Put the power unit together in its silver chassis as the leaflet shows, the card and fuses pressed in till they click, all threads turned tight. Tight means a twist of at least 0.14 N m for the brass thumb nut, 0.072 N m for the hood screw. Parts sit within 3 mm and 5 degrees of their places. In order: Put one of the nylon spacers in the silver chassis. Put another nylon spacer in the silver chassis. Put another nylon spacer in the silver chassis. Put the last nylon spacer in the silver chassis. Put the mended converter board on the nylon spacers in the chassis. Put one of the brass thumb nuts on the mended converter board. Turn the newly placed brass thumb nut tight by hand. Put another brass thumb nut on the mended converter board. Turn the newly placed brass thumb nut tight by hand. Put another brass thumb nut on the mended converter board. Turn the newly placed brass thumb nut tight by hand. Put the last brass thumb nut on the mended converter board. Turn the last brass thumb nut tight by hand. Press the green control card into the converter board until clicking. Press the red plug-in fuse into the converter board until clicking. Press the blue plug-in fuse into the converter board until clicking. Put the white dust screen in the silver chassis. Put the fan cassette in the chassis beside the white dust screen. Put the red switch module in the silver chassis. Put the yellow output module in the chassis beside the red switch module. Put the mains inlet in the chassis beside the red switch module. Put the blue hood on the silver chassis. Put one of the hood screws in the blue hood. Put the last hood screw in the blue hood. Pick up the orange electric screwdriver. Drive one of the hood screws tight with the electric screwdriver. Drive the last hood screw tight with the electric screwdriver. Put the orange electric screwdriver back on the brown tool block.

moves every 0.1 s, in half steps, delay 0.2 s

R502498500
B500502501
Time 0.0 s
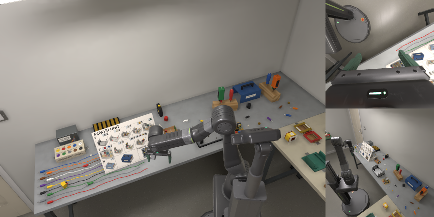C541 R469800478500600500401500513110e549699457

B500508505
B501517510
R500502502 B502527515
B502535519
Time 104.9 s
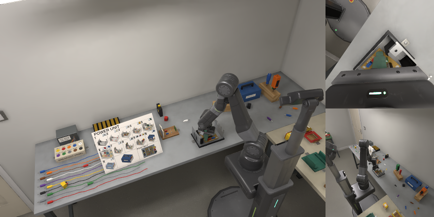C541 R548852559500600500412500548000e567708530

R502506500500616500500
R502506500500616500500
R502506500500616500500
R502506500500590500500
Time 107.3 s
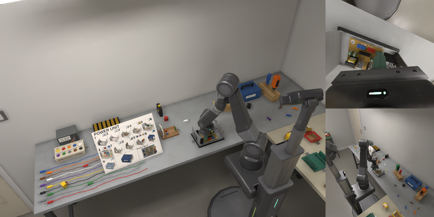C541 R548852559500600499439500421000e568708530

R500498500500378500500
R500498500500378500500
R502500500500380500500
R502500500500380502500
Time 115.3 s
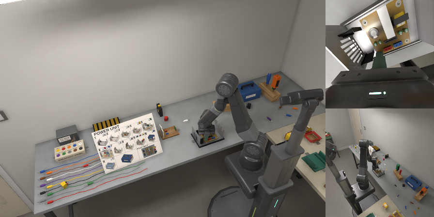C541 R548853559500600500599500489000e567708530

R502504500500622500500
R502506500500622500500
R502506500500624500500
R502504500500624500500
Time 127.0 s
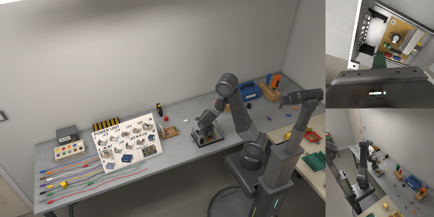C541 R548853559500600500570500571000e567708530

R500504500500624500500
R500504500500624500500
R500504500500622500500
R500504500500622500500
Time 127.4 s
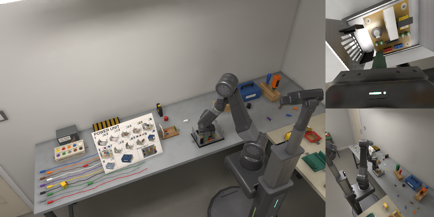C541 R548853559500600500600500500000e567709530

R500504500500624500500
R500504500500624500500
R500504500500624500500
R500504500500624500500
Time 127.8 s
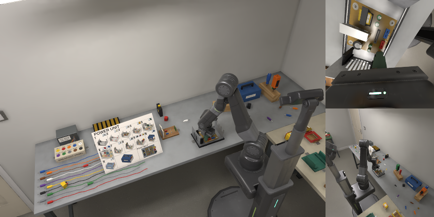C541 R548853559500600500564500423000e567709530

R500504500500624500500
R500504502500624500500
R502506502500624500500
R502508502500622500500
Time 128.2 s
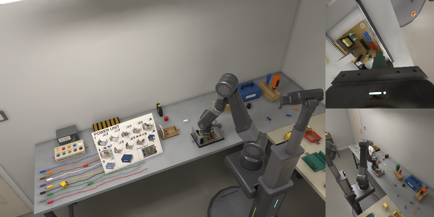C541 R548853559500600500491500400000e567709530

R502510502500622500500
R502512502500624500500
R502516500500624500500
R502518500500624500500
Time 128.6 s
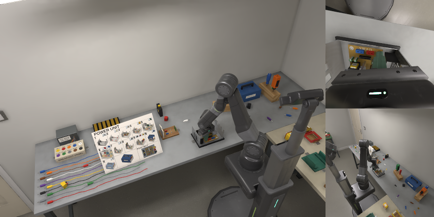C541 R547853559500600500412500453000e566709530

R502520500500626500500
R502522500500626500500
R500522502500624500500
R500522502500624500500
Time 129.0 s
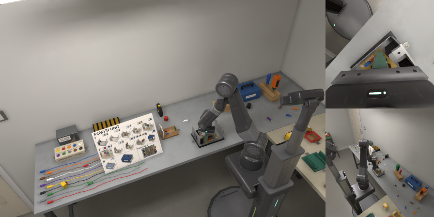C541 R548853559500600500408500539000e566709530

R500522502500626500500
R500522502500626500500
R502522502500618500500
R502522502500576500500
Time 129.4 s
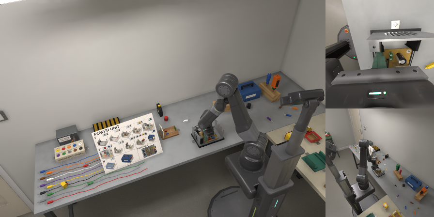C541 R548853559500600500461500592000e566709530

R502522502500532500500
hold
hold
R500510502500502500521
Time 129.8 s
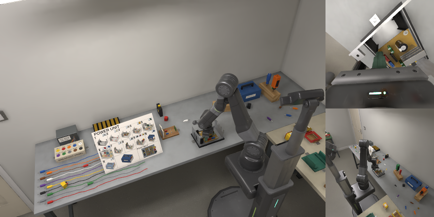C541 R548853559500600500526500597000e566709530

R500496502
R500468502
R502434500
R502412498
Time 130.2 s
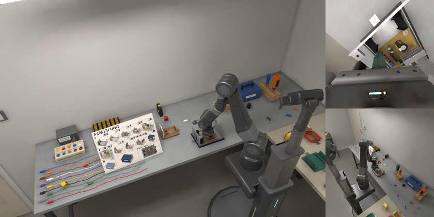C541 R548853559500600500527500596000e567709530

R504408498
R512422503
R523442512500496500500
R544470524500492500500
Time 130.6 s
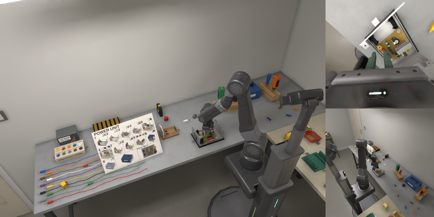C541 R548836559500600500527500596021e582701522

R567490536500488500500
R592502548500484498500
R610506555500480498500
R620508560500476500500
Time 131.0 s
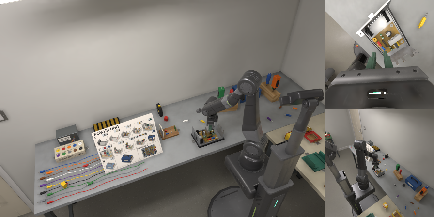C541 R556828564499600500522500598021e593698519

R621508562500476500500
R623510562502476500500
R623512562502476498500
R623514564502478498500
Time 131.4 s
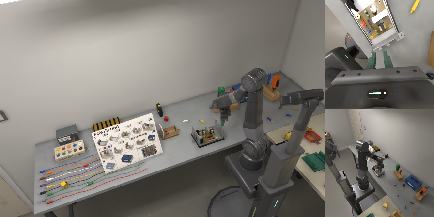C541 R581830576499600499506501600021e599697524

R621514564502478500500
R621514564504476500500
R623514562504476500500
R623516562502476498500
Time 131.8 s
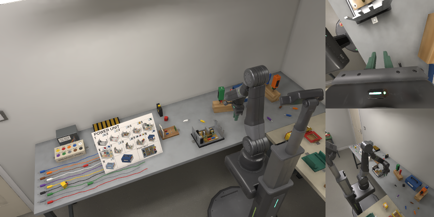C541 R603832588498600500492500600021e605699535

R621516562502476498500
R621514564502478500500
R621514564504478500500
R621514564504476498500
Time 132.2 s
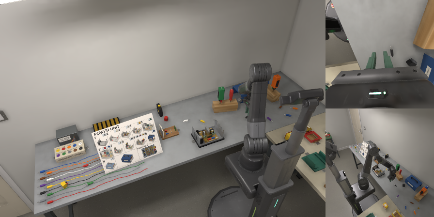C541 R632835603497600501472498596021e615704548

R621514562502476498500
R621514562502476500500
R621514562504478500500
R619514562504478500500
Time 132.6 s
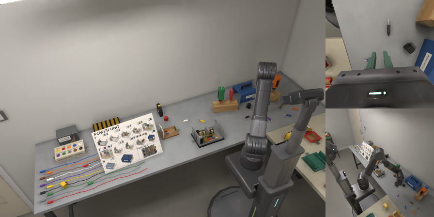C541 R658838616496600502456496590021e628711561

R619514562504478498500
R619514562504476498500
R618512560502476500500
R616512558502478500500
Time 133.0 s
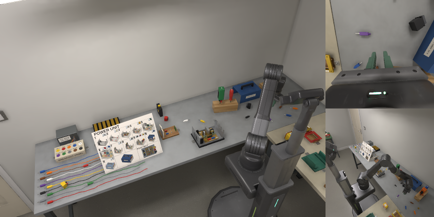C541 R684841630494600504442494581021e643723571

R612512557504480498500
R598510550504482498500
R585508543504484498500
R567506534504486500500
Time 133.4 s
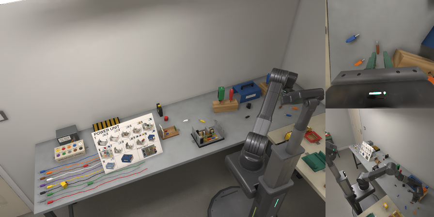C541 R709844643493600504429492570021e658740580

R552504526502490500500
R535502517502494498500
R519500510502496498500
R508498503
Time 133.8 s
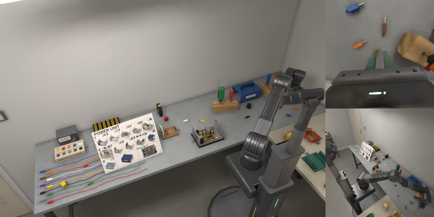C541 R724846651492600505422491562021e667756586

hold
R498498498500500500500
hold
hold
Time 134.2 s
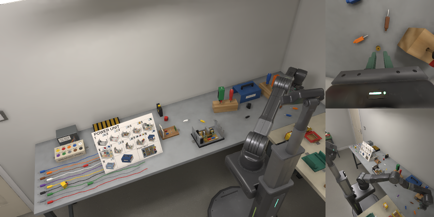C541 R727846653493600505421491561021e669759586

hold
hold
hold
R496496496
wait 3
R500506498500500500509
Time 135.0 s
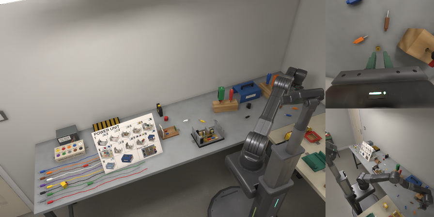C541 R727846652493600505421491561021e669759586

R500516496
R498530496
R498540494
R498542496
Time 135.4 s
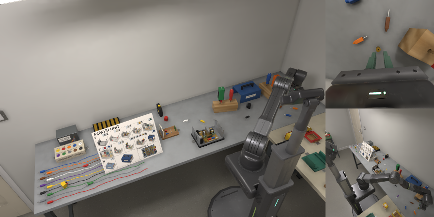C541 R727849652493600505421491561021e669760587

R500536496
R498524498
R498514498
hold
